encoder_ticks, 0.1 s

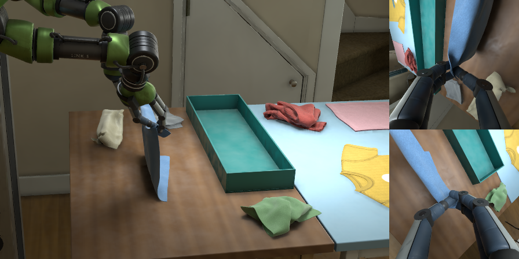R joints 1 -29 114 27 -96 14, 314 -140 191, 48 24 -85, 83 -43 35, 0, tips 0 -6 146, 12 -1 146, -12 3 147. L joints -41 -28 114 5 -90 43, 298 86 183, 56 0 -83, -83 -4 -56, 0, tips 0 5 146, 12 -6 148, -12 -5 146. Torso joints 835. Base. Camera 127 -1543 788, 18 90 -39, 98 -18 4
2056,1713,3350,2358,960,2204,0,0,-6,146,12,-1,146,-12,3,147,1579,1735,3343,2104,1030,2538,0,0,5,146,12,-6,148,-12,-5,146,835,0,0,2048

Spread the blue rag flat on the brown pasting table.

2057,1731,3364,2318,929,2109,0,0,8,138,12,-10,141,-12,-10,141,1606,1749,3365,2099,997,2517,0,0,-11,138,12,9,141,-12,5,142,835,0,0,2048
